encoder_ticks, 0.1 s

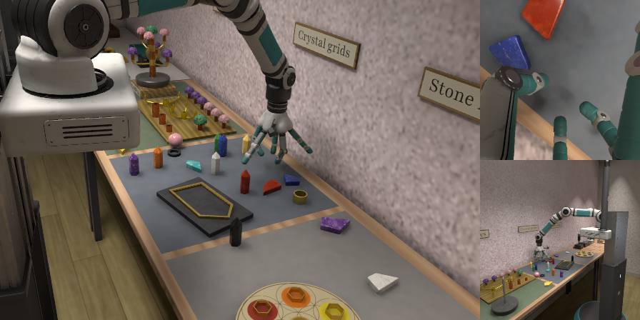R joints -34 76 61 0 43 -64, 609 367 861, 0 0 -100, -13 99 0, 53, tips 0 -35 147, 113 -36 129, 20 28 147, -20 28 147, -113 -37 129. Torso joints 867. Base. Camera 104 -775 1480, 29 84 -46, 95 -30 6
1665,2911,2740,2048,2539,1324,53,0,-35,147,113,-36,129,20,28,147,-20,28,147,-113,-37,129,867,0,0,2048

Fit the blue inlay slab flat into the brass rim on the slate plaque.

1670,2893,2756,2048,2542,1404,53,0,-35,147,112,-36,129,21,28,147,-21,28,146,-112,-36,129,867,0,0,2048
